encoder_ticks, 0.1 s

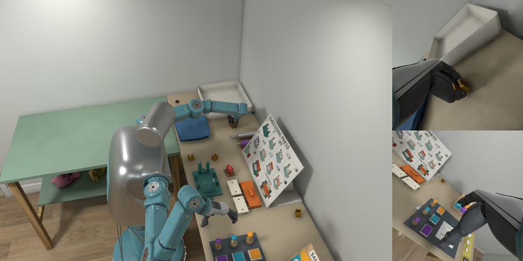R joints -60 79 135 116 104 -109 19, 320 -469 317, 0 0 -100, 100 0 0, 96, tips 15 -12 123, 21 106 124, 4 106 125. L joints 106 21 -115 32 78 -94 116, 666 413 22, 0 0 -100, 26 -97 0, 17, tips 15 -31 124, 24 -63 125, 6 -63 125. Torso joints 175. Base. Camera 107 -1194 1423, 14 75 -65, 98 -22 -3
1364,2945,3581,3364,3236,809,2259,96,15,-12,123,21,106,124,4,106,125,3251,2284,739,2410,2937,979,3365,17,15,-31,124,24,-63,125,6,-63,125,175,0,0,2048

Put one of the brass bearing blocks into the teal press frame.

1364,2944,3581,3364,3236,809,2258,96,15,-12,123,21,106,124,4,106,125,3259,2289,741,2419,2936,972,3366,2,15,-35,123,24,-61,125,6,-61,124,175,0,0,2048
